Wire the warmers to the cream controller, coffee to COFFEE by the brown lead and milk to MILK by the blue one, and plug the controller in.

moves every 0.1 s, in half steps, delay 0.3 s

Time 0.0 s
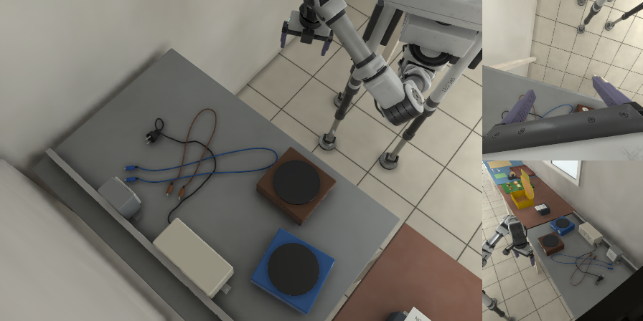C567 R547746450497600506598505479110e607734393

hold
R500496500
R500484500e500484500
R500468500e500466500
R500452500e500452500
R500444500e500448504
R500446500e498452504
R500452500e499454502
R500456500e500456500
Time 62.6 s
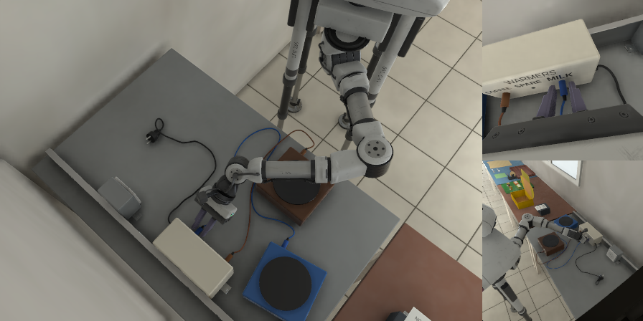C567 R469798325449564443425500566024e588748362

hold
R498500499
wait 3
R506486510
R512470521
R512454544501500503500
R504452564500498504507e511470505
R486464582499498506500e486476502
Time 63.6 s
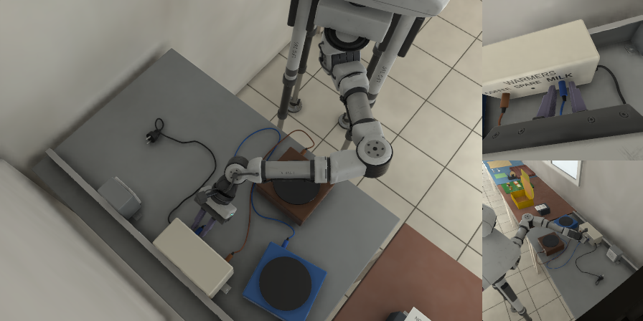C567 R469796326449564443425500566024e589746362

R466480595
R455492600499498506500
R451496603499498506500
R454496602499498506500
R454496602499498506500
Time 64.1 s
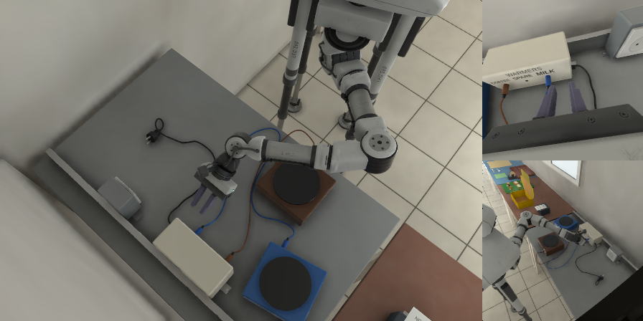C567 R466788344447562442424497565030e585742362

R454496602499498506500e415498505
R451498603499498506500e405496511
R451496603499498506500
R452496601499498506500
R454496602499498506500
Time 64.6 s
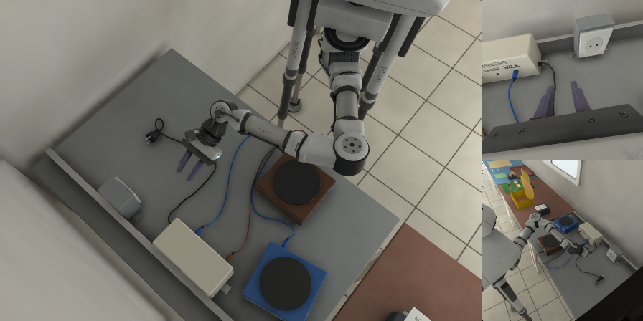C567 R456787367445559441423493564031e569744362

R454496602497498505500
R454498602497498505500
R455498600498498508500
R461512588499498506500e414498547
R468524569499498506500e429478548
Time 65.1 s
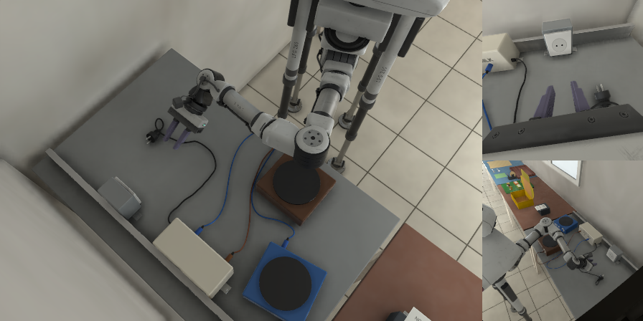C567 R443786395443555439423490563031e539744370

R480534541e454484533
R491534518e476504517
R498524504500500500500e491510504
hold
hold
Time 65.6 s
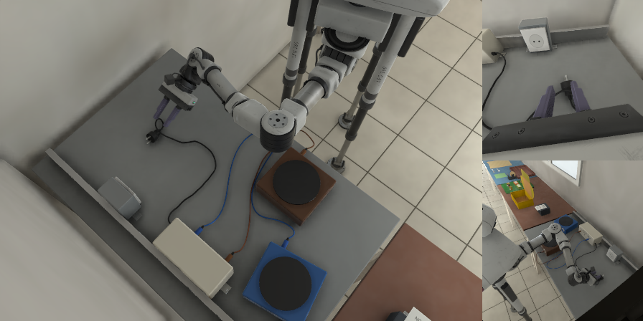C567 R435790412442552437422487561031e524742379

hold
R496502503498498499519e491492509
R491504509495496497500e479482519
R489504513493494496500e471478528
R488504514496494496500e470480530
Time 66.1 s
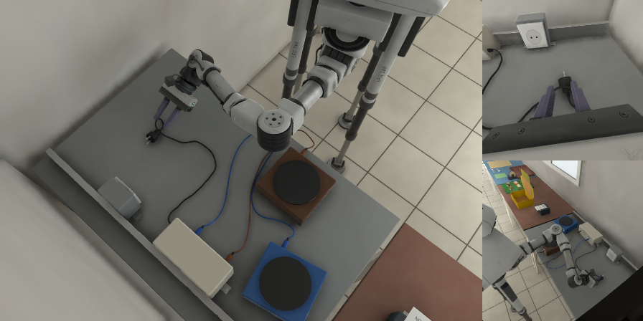C567 R435793413442552437422487561031e523743380

R488506512496494496500
R488506512496494496500
R491514509495494497500e474500525
R494522508495496497500e476494526
R495528502e483488521
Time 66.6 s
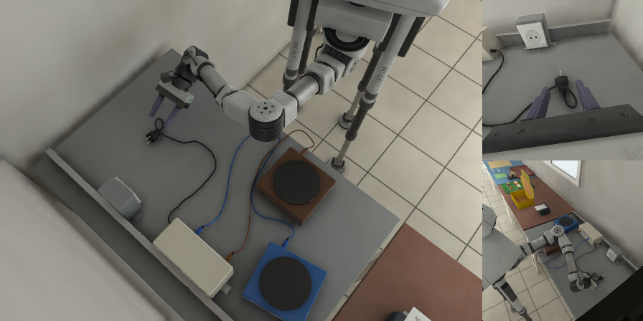C567 R432794416447550432419492558050e516740387

R497532496e489498513
R497528487
R495524482
R494520477
R495518479500500500481
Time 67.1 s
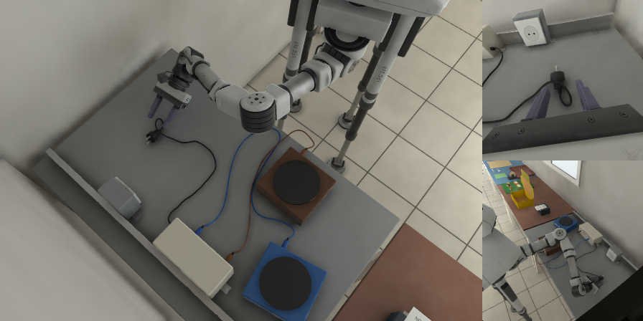C567 R431800416449549429417495556050e512739390

R499514484
R505508489
hold
hold
hold
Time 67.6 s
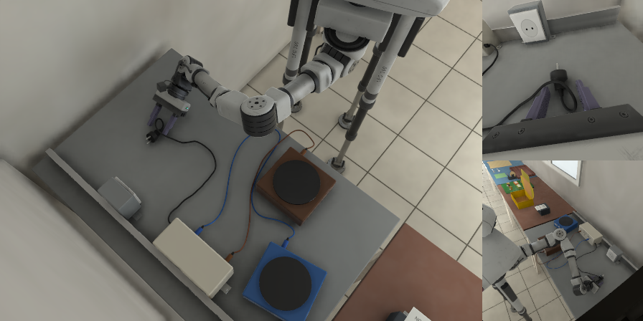C567 R430805412449549429417495556046e514741388

R500498500498502495500
R501498498496504489500
R499498497495506484500
R499500497494508481500
R499498497491508478500
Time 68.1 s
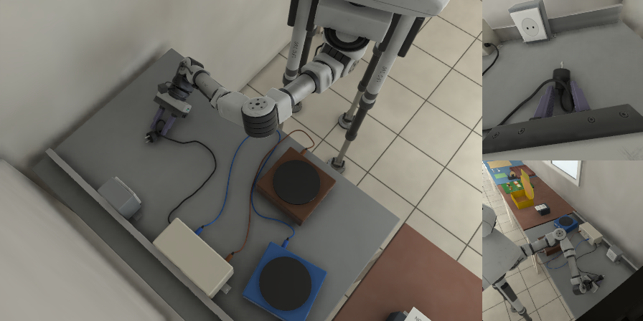C567 R431805411449550429418497557031e514741388

R499498497491508478500
R499498497490508479500
R501500498489508481500
R501498498492506485500
R501498498495504488500
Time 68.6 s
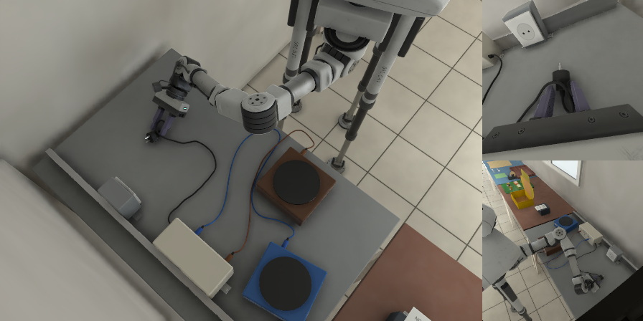C567 R430804410454553429423515562031e513738390

hold
R500500500499502497500
hold
hold
R499500497499502497500
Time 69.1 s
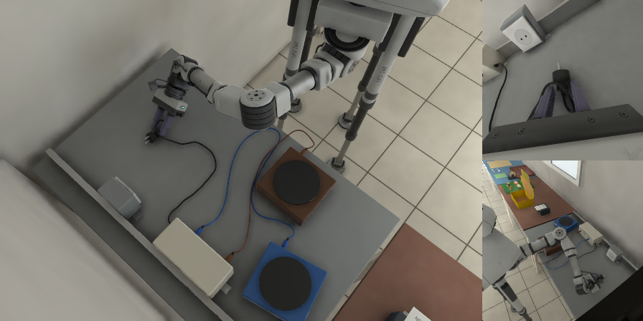C567 R431804410456554428427526564031e512736391

R496502494499504497500
R496502494500506496500
R496504494502506496500
hold
hold
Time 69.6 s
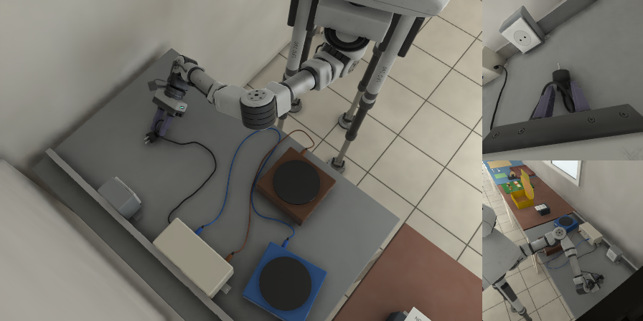C567 R430804410456554429429527565031e513736391

hold
R500500500500500500469
hold
R500500500
hold
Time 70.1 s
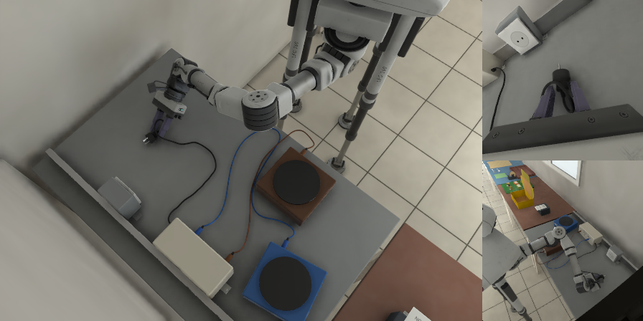C567 R430804409455556430431528567031e514736390

hold
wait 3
R500482500
R500460496502502501500e516470495
R501436485512506504500
R500426473521510506500e566472452
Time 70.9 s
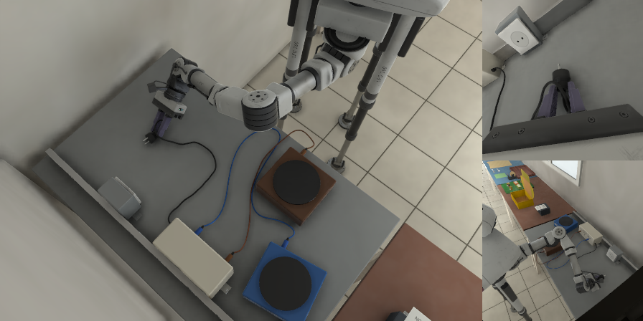C567 R430804409455556430431528567021e514735390

R501420462530514508500e590494431
R499418457531516509500e596500432
R500416455534518508500e598494442
R501418458534520508500
R501426462532518507500
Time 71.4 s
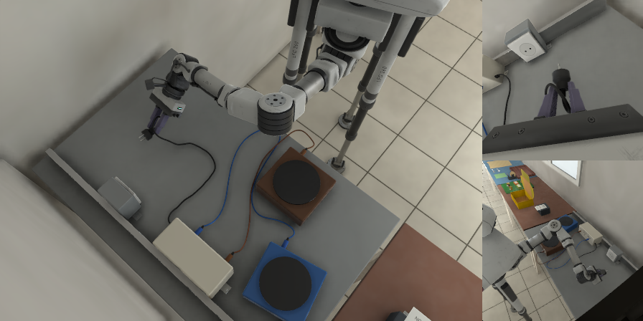C567 R430790405449562440435517574021e525730382

R501436467527516504500
R499450475521514502500
R500466482515510501500
R500482491
hold
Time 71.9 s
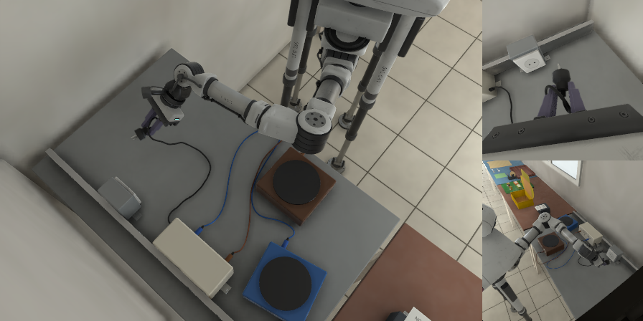C567 R430769394438572470448490585021e548730370

hold
R500500500500500500500
hold
R499502502
R499506506502502501500
R498512513505506503500e507496499
R496520521509510504500e512492499
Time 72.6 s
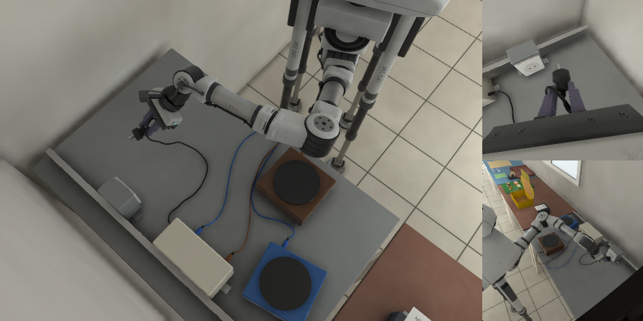C567 R430766392437573475450486586021e550731369

R494530530513512506500e512492499
R493538541516514508500e510498498
R495540547521516508500e514492498
R496540549526518511500e516488499
R497538552530518511500e515484501
